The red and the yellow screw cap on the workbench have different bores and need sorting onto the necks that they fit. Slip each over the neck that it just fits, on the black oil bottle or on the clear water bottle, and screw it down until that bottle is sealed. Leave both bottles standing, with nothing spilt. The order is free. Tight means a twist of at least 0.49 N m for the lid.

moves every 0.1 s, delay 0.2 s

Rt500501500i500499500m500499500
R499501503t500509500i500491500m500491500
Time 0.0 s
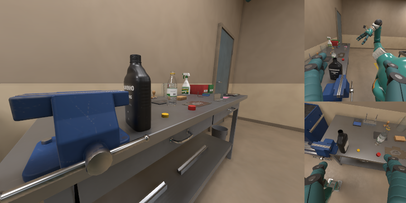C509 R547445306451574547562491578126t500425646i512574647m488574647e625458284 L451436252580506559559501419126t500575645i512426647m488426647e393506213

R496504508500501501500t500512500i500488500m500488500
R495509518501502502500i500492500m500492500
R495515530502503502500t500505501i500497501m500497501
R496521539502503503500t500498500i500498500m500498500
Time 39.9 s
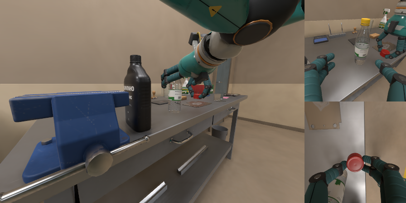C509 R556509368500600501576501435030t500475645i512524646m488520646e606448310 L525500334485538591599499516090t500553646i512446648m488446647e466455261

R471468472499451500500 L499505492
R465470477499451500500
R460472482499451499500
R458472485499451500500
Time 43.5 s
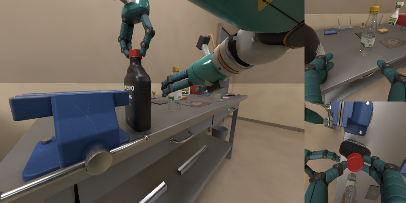C509 R488476330500600500417500556030t500475645i512524646m488520646e561430326 L524503328478541588597500524102t500560645i512441647m488441647e468456261

R500506500500503500500
R501504500500521500500
R501504500499540500500e502495497
R501503500499550500500e502493496
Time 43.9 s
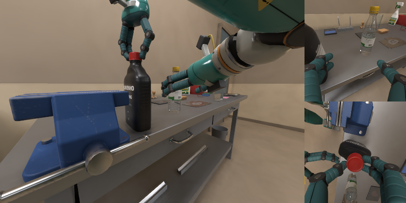C509 R488477330500600500425500566030t500475645i512523646m488520646e562431327 L524503328478541589597500524102t500560645i512441647m488441647e468456261

R501503500500552500500
R501503499500552500500
R500503500499553500500e501495497
R500503500499553500500
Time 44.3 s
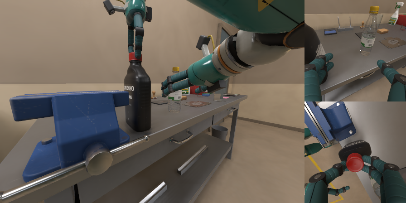C509 R488478330500600501488499599030t500475645i512523646m488520646e562428325 L524503328478541588597500524102t500560645i512441647m488441647e468456261

R500503500500552500500
R500503499500552500500e500493496
R499502500499553500500
R499502500499553500500
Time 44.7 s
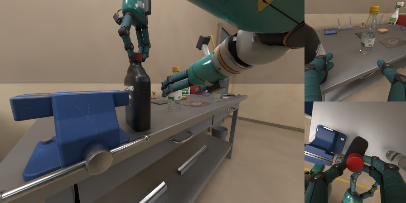C509 R488478329500600501560500580030t500475645i512523646m488520646e563426324 L524503328478541588597500524102t500560645i512441647m488441647e468456261

R499502500499552500500e499493496
R499502500500552500500
R499502500500553500500
R499502500499553500500e498493495
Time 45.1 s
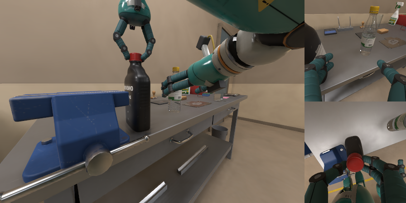C509 R487478329500600500599500516030t500475645i512523646m488520646e562423322 L524503328477541589597500525102t500560645i512441647m488441647e468456261

R499502501499552500500
R500502501500552500500
R500501501500552500500e500500500
R500502501500552500500
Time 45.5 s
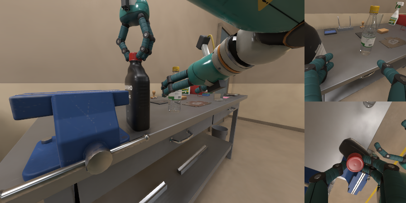C509 R487478329500600500582500443030t500475645i512523646m488520646e561420320 L524503328478541588597500524102t500560645i512441647m488441647e468456261

R500502501500552501500
R500501500500552501500e500500500
R500501500499549500500
R500501501499531500500
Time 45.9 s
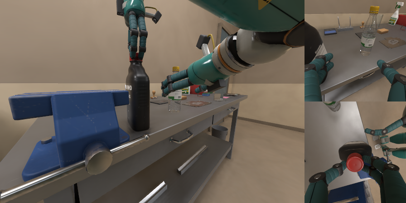C509 R487478329500600500521500402030t500475645i512523646m488520646e561420320 L524503328478541588597500524102t500560645i512441647m488441647e468456261

R500501500500512500500
hold
hold
R499499499 Lt500495500i500504500m500504500
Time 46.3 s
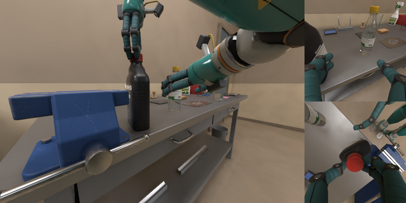C509 R487478330500600500493500400030t500475645i512523646m488520646e561420320 L524503328478541588597500524102t500560645i512441647m488441647e468456261

R500496500 Lm500505500
R500492502 Lt500497500i500500499m500501500
R500488506500499501500 L499500500t500494501i500503501m500503501
R501488519500498500500 L494499499500498500500t500499500i500502500m500502500
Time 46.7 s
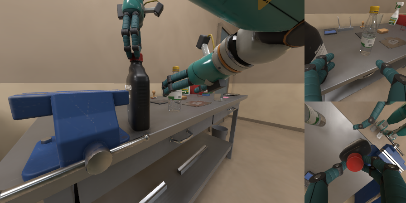C509 R487477330501600500493500400030t500475645i512523646m488520646e561420320 L524503328478541588597500524095t500556645i512444647m488444647e468456261

R502492532501497500500 L487500499500497500500t500498501i500505501m500505501
R502495537501497500500 L476499499500494500500t500492500i500509500m500509500
R502498534500497500500 L464498499500491500500t500499500i500501500m500501500
R501502522500497500500 L456498501500490500500t500502499i500498499m500498499
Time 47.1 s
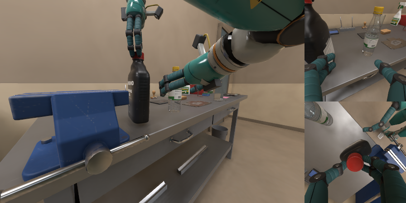C509 R487474342500600500496500400030t500475645i512524646m488520646e559421321 L518503328473541587596500529088t500553646i512448647m488448647e465455262

R500505509501497500500 L452500506500490500500
R500505502501497500500 L457503516500492500500i500497500
R500505500 L465505526500494500500i500499500
R500503500500498500500 L477506528
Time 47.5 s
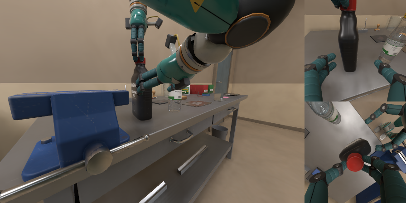C510 R488477348500600500501500400030t500475645i512524646m488520646e558423323 L499503331462541583591500542091t500554645i512446646m488447646e454454261

R501502500 L486505523
R501502499 L492504515
L495503509
L498501505
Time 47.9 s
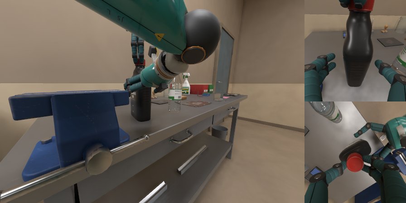C509 R488477348500600500503500400030t500475645i512523646m488520646e558423323 L492505341459541582590500544091t500555645i512446647m488446646e452457262

hold
hold
hold
hold
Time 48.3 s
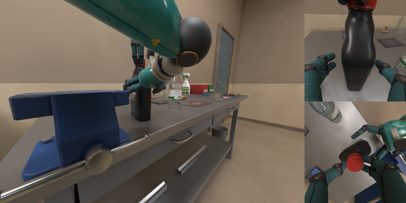C509 R488477348500600500503500400030t500475645i512523646m488520646e558423323 L491505343460541582590500544091t500555645i512446647m488446646e452457262

Lt500495500i500504500m500505500
Lt500494500i500505500m500506500
Li500505500
Rt500521492i500481493 Li500505500m500506500
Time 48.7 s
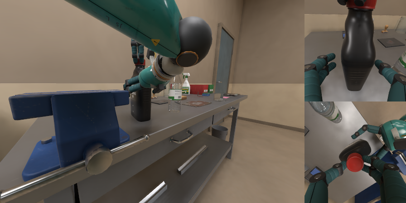C509 R488477348500600500503500400030t500475645i512523646m488520646e558423323 L491505343460541582590500544085t500551645i512448646m488450646e452457262

Li500505500m500506500
Li500505500
Lt500498500i500505500m500505500
Lt500496500i500505500m500505500
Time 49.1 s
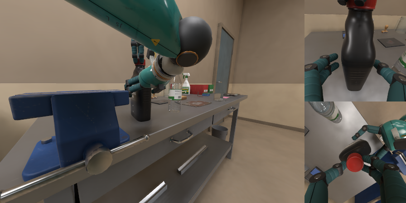C509 R488477348500600500503500400030t500475645i512523646m488520646e558423323 L491505343460541582590500544077t500549645i512454646m488456646e452457262

Li500505500m500505500
Lt500496500i500505500m500505500
Lt500495500i500505500m500505500
Lt500495500i500505500m500505500
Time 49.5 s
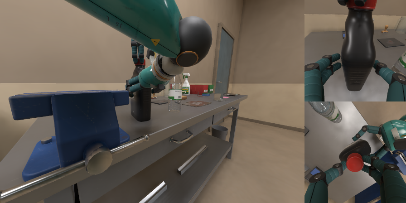C509 R488477348500600500503500400030t500475645i512523646m488520646e558423323 L491505343460541582590500544068t500545645i512459646m488461646e452457262

Lt500495500i500505500m500505500
Lt500495500i500505500m500505500
Lt500495500i500505500m500505500
Lt500495500i500505500m500505500
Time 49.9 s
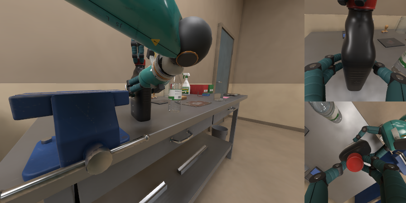C509 R488477348500600500503500400030t500475645i512523646m488520646e558423323 L491505343460541582590500544057t500540645i512465646m488466646e452457262

Lt500501500i500505500m500500501
Lt500499500i500501500m500501500
Lt500490499i500507499m500507499
Lt500480496i500513497m500515496
Lt500474494i500518496m500519495
Li500518495
Lt500474493i500519495m500520495
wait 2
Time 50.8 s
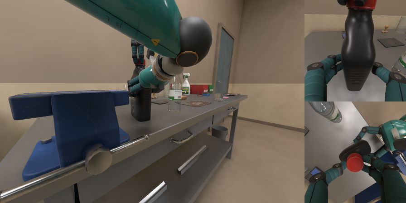C509 R488477348500600500503500400030t500475645i512523646m488520646e558423323 L491505343460541582590500544050t500536645i512469646m488469646e452457262

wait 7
R500502500500503500500
R501502500500522500500e499496498
R501502501500540500500
R501501500500540500500
R501501500499531500500
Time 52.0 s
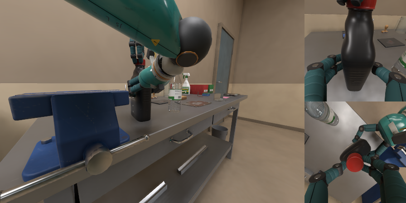C509 R488477348500600500473500404030t500475645i512523646m488520646e558422322 L491505343460541582590500544050t500536645i512469646m488469646e452457262

R501501500499526500500
R501501501500525500500
R500501500500525500500
R501501500500524500500 Lt500477495i500521495m500522494
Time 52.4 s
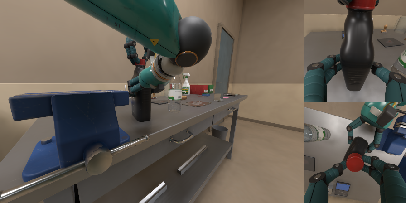C509 R488478348500600500438500422029t500475645i512523646m488520646e558421322 L491505343461541583590500543050t500535645i512468647m488468647e452457262

R501501500500516500500e501503502
hold
hold
hold
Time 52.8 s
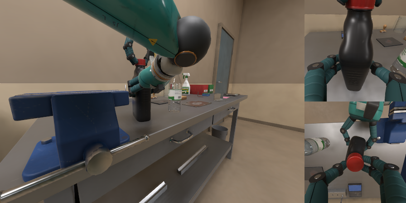C509 R488478348500600500423500436029t500475645i512523646m488520646e558422322 L492505343462541583591500542050t500535644i512467647m488467647e451457262

R500504500t500516495i500486496m500488496 Lt500483497i500516496m500517496
Rt500506499i500495499m500496499 Lt500494499i500506499m500506499
Rt500499500i500501500m500501500 Lt500501500i500499500m500499500
Rt500498500i500502500m500502500 Lt500502500i500498500m500498500
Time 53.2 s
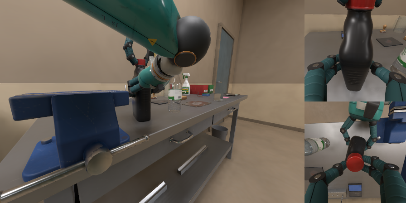C509 R488478349500600501423500436030t500474645i512523646m488520646e558422322 L492505343462541583591500542051t500535644i512467648m488467647e451457262

Rt500497500i500503500m500504500 Lt500502500i500496500m500496500
Rt500496500i500504500m500504500 Lt500503500i500495500m500495500
Rt500487500i500512500m500517500 Lt500511500i500487499m500487499
Rt500479500i500519501m500526500 Lt500519500i500480499m500481499
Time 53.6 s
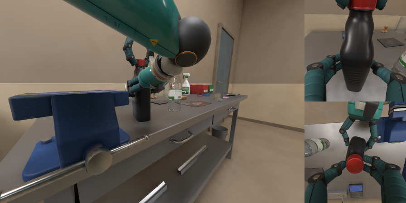C509 R488479349500600500422500437037t500471645i512526646m488524646e558422322 L491505343460541582590500544058t500539645i512464648m488464648e452457262

Rt500485500m500521500 Lt500522500i500479499m500479499
Rm500511500 Lt500513500
Rt500499500i500505500
Lt500500501
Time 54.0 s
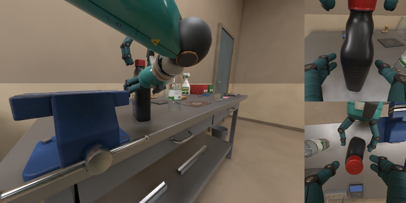C509 R488479349500600500422500438074t500453645i512543647m488546647e558422322 L491505343460541582590500544099t500560645i512444647m488444647e452457262

Lm500499500
hold
hold
hold
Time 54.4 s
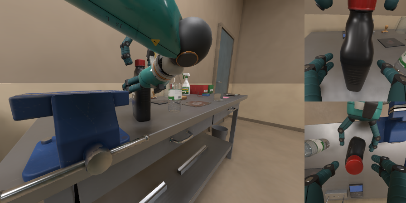C509 R488479349500600500422500438075t500453645i512545647m488546647e558422322 L491505343460541582590500544102t500560646i512441647m488441647e452457262

hold
hold
R500499500
R500496500 L501500497
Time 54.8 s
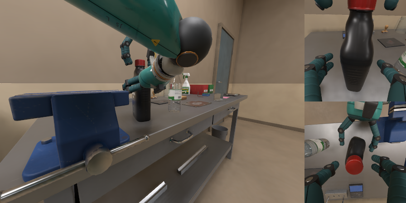C509 R488479348500600500422500438075t500453645i512545647m488546647e558422322 L491505343460541582590500544102t500560646i512441647m488441647e452457262

R500490500 L504499493
R501481500 L509496484
R505474501500500502500 L515494475
R518471504503500506500 L524493471500502500500
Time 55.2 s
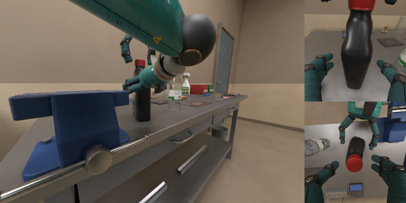C509 R488476349500600500422500438075t500453645i512545647m488546647e558422322 L492505340460541582590500544102t500560646i512441647m488441647e452457262

R531471508505500511500 L534495473500505500500
R537474509506500513500e551516496 L542498482500507500500
R536479509506500512500e547523498 L545500491500509500500
R526485508505500509500 L541500497500509500500
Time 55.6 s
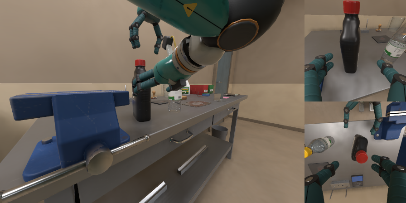C509 R499462351486599507422493437075t500453645i512545647m488546647e574424319 L507502328465541585593500538102t500560646i512441647m488441647e458455262

R516491505503500505500 L535498498500508500500
R506496502502500502500 L523496497
L512494496500502500500
R500500500 L505496497
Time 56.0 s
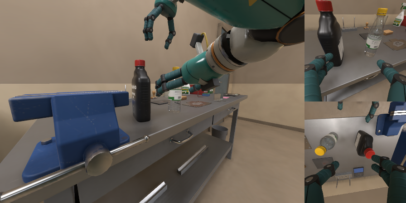C509 R506458354477596512423489437075t500453645i512545647m488546647e583429318 L521502327474541588596500528102t500560646i512441647m488441647e467455261

hold
hold
hold
hold
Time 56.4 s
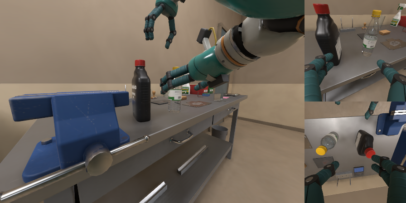C509 R507458354477596512423490437075t500453645i512545647m488546647e584429318 L523501326475541588596500527102t500560646i512441647m488441647e468454261

hold
hold
hold
hold
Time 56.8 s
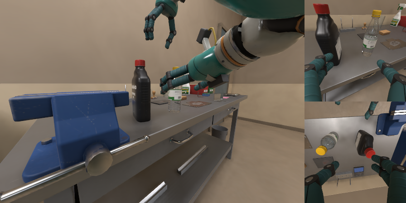C509 R507458354477596512423490437075t500453645i512545647m488546647e584429318 L523501326475541588596500527102t500560646i512441647m488441647e468454261

hold
hold
hold
hold
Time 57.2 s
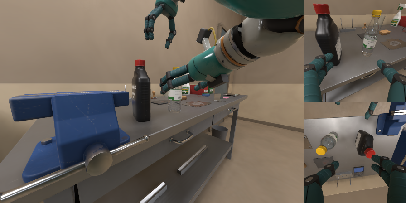C509 R507458354477596512423490437075t500453645i512545647m488546647e584429318 L523501326475541588596500527102t500560646i512441647m488441647e468454261

done
